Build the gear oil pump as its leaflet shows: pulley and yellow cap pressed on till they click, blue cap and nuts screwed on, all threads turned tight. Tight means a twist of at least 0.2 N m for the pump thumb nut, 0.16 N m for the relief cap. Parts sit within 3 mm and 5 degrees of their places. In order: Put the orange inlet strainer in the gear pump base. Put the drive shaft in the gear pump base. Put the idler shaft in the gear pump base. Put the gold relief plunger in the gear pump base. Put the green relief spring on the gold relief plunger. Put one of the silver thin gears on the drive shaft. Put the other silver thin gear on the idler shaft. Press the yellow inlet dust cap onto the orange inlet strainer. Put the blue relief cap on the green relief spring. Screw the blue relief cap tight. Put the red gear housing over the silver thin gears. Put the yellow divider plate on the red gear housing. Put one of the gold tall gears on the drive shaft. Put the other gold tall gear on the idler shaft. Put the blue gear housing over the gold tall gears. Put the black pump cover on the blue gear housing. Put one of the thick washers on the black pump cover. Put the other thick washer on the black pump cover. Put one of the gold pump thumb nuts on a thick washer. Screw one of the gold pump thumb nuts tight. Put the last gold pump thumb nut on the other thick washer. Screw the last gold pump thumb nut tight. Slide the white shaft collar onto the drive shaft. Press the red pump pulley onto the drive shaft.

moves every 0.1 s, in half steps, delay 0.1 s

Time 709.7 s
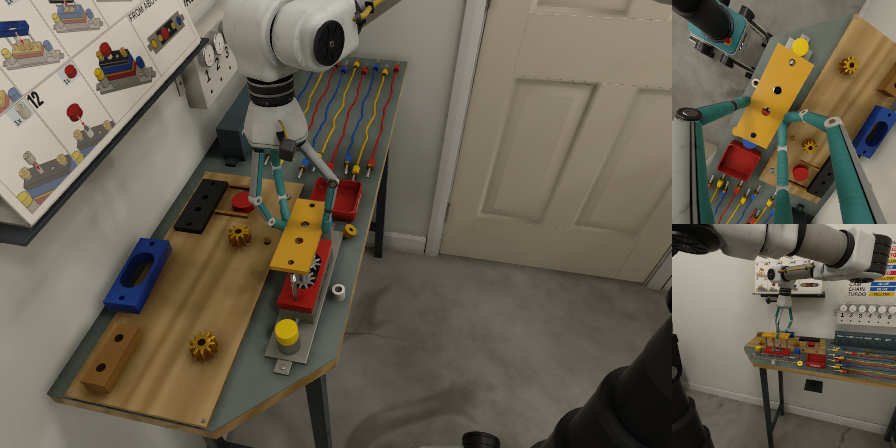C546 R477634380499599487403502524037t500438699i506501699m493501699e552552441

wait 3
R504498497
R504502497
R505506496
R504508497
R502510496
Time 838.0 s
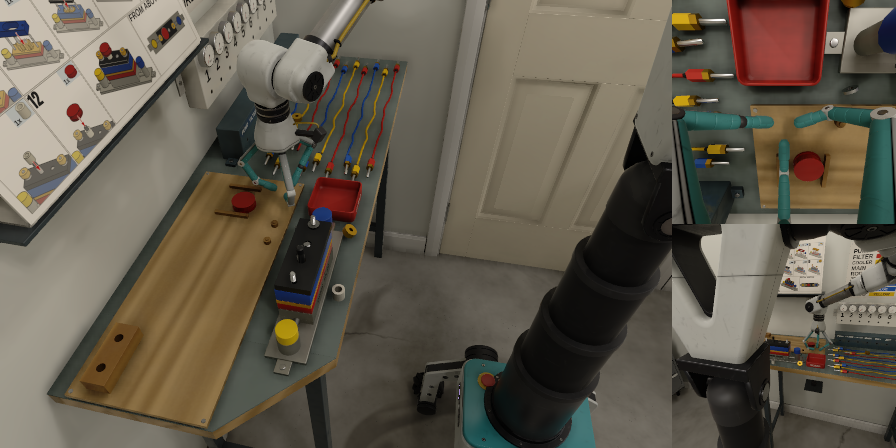C546 R470669431500600500432500427030t500478668i518511667m481511667e538555476

hold
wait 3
R504484489500508500500
R508472473500516500500
R515462444500534500500
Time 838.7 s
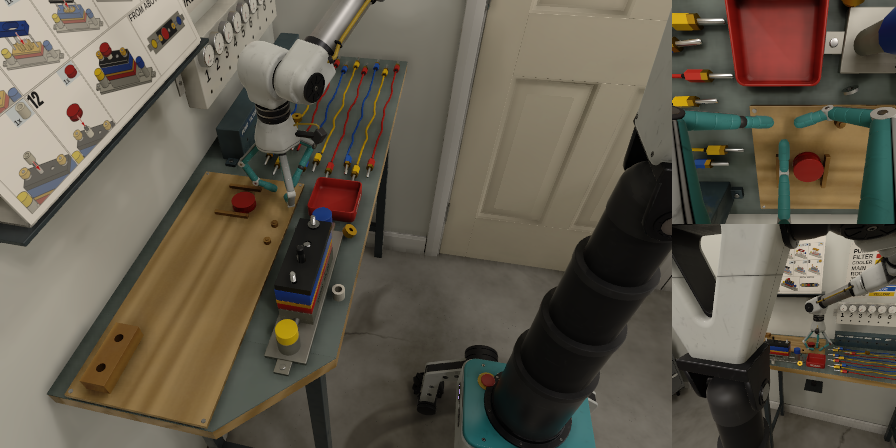C546 R470668430500600500430500428030t500478668i519511667m481511667e538554476

R522466418500550500500
R526482398500564500500
R529502393500566500500e477522462
R524518410500556500500e482526465
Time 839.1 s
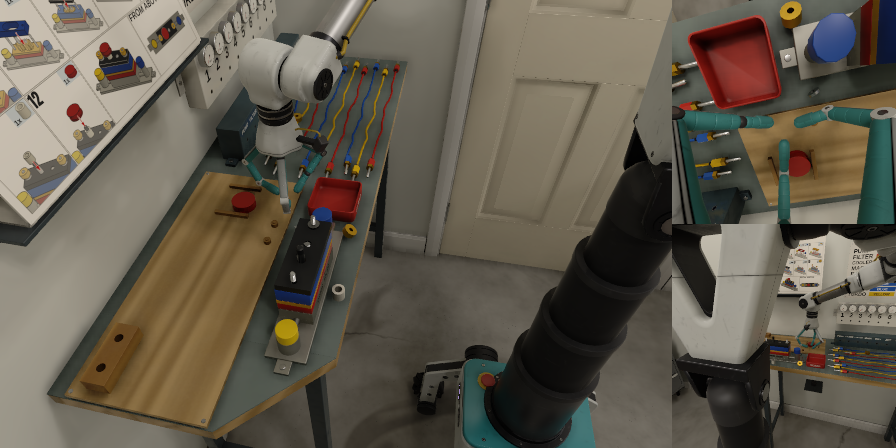C546 R473664417500600500412500452030t500478668i519511667m481511667e535555472

R516524438499540502500e488524473
R509520466499522502500
hold
R502502496500502500500
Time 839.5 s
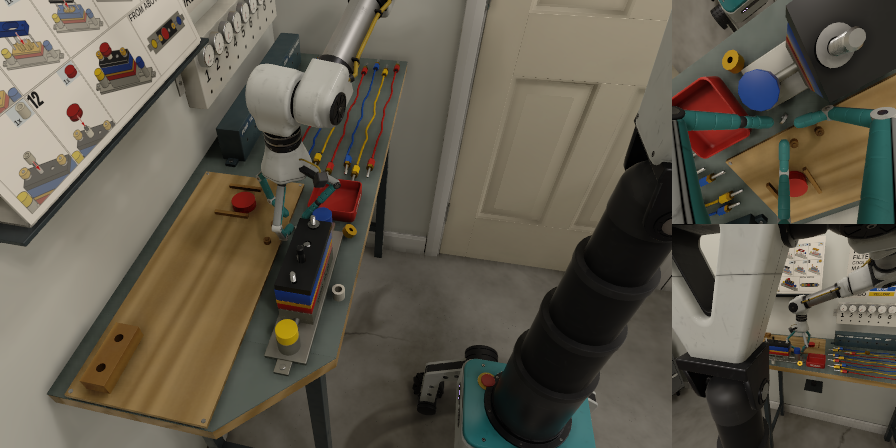C546 R476668407500600500404500473030t500478668i519511667m481511667e533558469

hold
R501498498
hold
hold
hold
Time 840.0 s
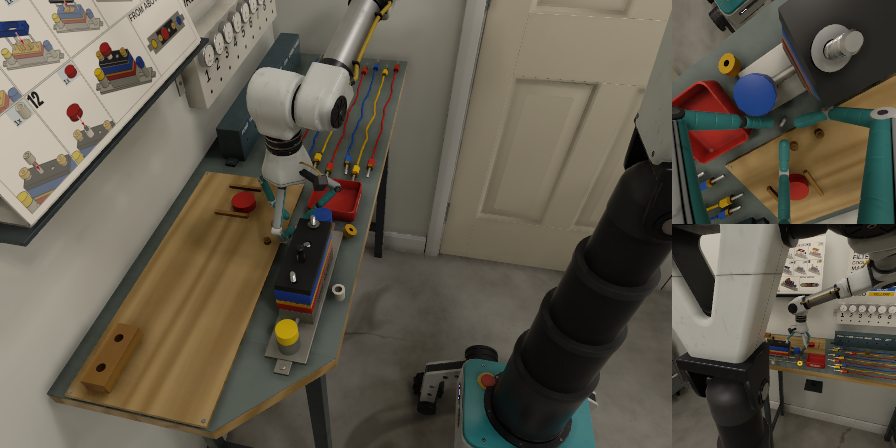C546 R476668407500600500404500473030t500478668i519511667m481511667e533558468

hold
R502506496500502500500t500501499
R504514497500504500500t500504498i497498498m503498498
R504522497t500502500i498499500m502499500
R503522499500504500500t500501500i499499500m501499500
R502518496t500503499i496498499m503498499
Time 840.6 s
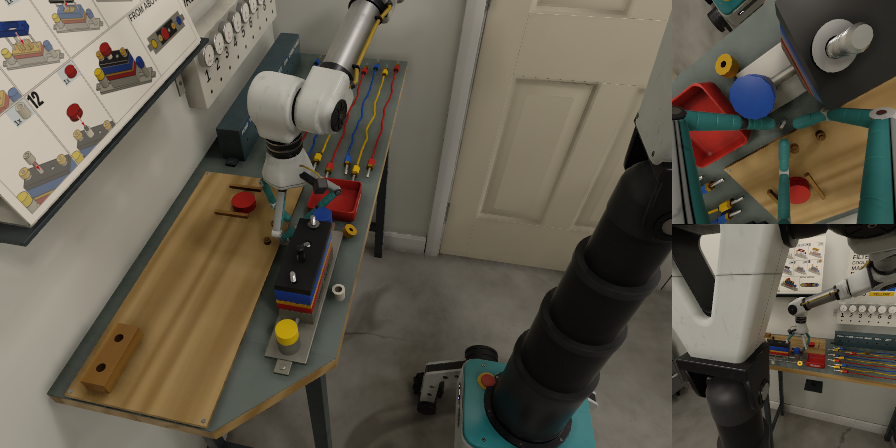C546 R476671407500600500403500475026t500481667i517510667m483510666e533560468

R502512496t500501500i500499500m500500501
Rt500503499i497498499m503498499
Rt500499501i501501501m500500501
Rt500499501m500500501
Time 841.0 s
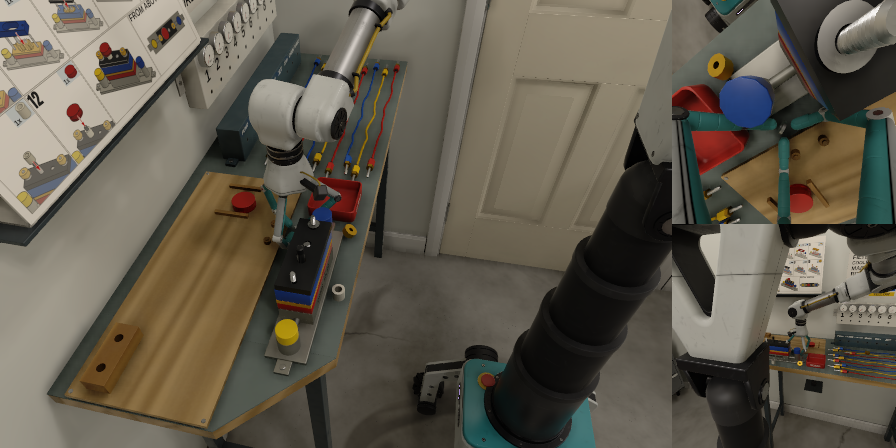C546 R476673407500600500403500475021t500483666i515508666m485509666e533562467

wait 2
Rt500505500i496497500m504498500
hold
Rt500505500m504497500
Rt500505500i496498500m504497500
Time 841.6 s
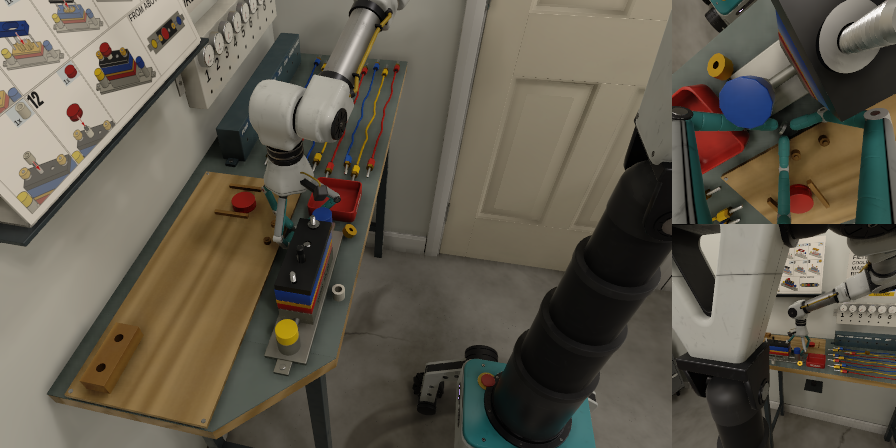C546 R476673407500600500403500476015t500486667i512507667m488507667e533562467

Rt500505500i496498500m504498500
Rt500505500m505498500
Rt500501500i496498500m505498500
Rt500501499i499499499m501499499
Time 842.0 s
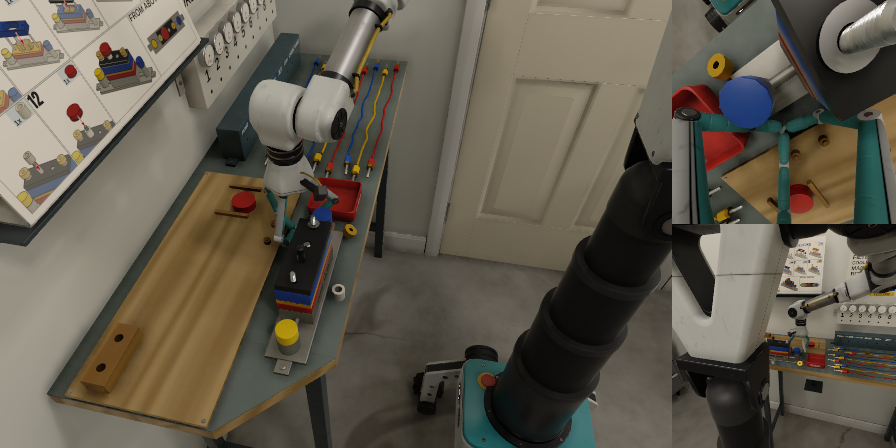C546 R476673407500600500403500476006t500491668i509505667m492505668e533562467

R501498498t500504497i497497497m502497497
Rt500506496i496497497m503497496
Rt500505497
Rt500505498m503497499
